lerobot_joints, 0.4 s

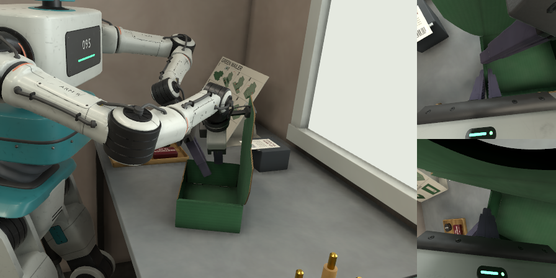R joints 74 14 -82 86 83 -60 64, 478 123 91, 6 55 -83, 10 -83 -55, 0. L joints 84 37 -107 126 43 -80 101, 445 128 48, 50 2 -86, 5 -100 1, 8. Torso joints 356. Base. Camera 515 -913 536, -6 93 -35, 99 10 8
{"right_j1.pos": 73.7, "right_j2.pos": 13.8, "right_j3.pos": -82.1, "right_j4.pos": 85.6, "right_j5.pos": 82.6, "right_j6.pos": -59.7, "right_j7.pos": 63.5, "right_grip.pos": 0, "left_j1.pos": 83.6, "left_j2.pos": 37.4, "left_j3.pos": -106.7, "left_j4.pos": 126.3, "left_j5.pos": 42.7, "left_j6.pos": -80.4, "left_j7.pos": 100.9, "left_grip.pos": 7, "t1.pos": 355.9, "forward.pos": 0.0, "left.pos": 0.0, "turn_left.pos": 0.0}

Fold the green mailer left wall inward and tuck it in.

{"right_j1.pos": 71.6, "right_j2.pos": 13.7, "right_j3.pos": -83.4, "right_j4.pos": 84.0, "right_j5.pos": 81.3, "right_j6.pos": -58.5, "right_j7.pos": 62.1, "right_grip.pos": 0, "left_j1.pos": 82.3, "left_j2.pos": 37.0, "left_j3.pos": -107.4, "left_j4.pos": 124.8, "left_j5.pos": 41.7, "left_j6.pos": -79.4, "left_j7.pos": 100.7, "left_grip.pos": 5, "t1.pos": 354.4, "forward.pos": 0.0, "left.pos": 0.0, "turn_left.pos": 0.0}
